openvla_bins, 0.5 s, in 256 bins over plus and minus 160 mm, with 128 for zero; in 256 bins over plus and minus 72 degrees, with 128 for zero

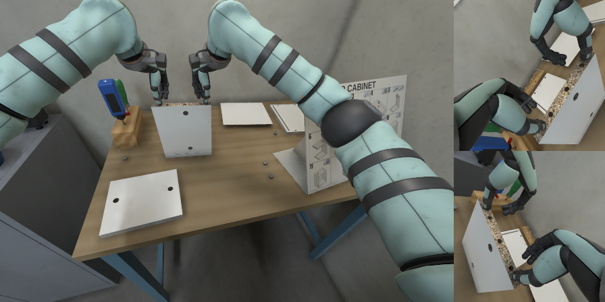R -68 -154 501, -4 74 67, -56 -57 60, 23, tips 15 19 105, 18 55 105, 4 55 106. L -179 -147 485, -4 74 67, -10 67 -74, 22, tips 14 -20 106, 17 -55 106, 3 -55 105. Base. Head -14 32. Camera 442, 4 -74 -67

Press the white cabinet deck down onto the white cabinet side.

128 128 129 128 128 128 79 128 134 128 128 128 128 128 128 128 128 128 129 128 128 128 83 128 122 128 128 128 128 128 128 128 128 128 128 128 128
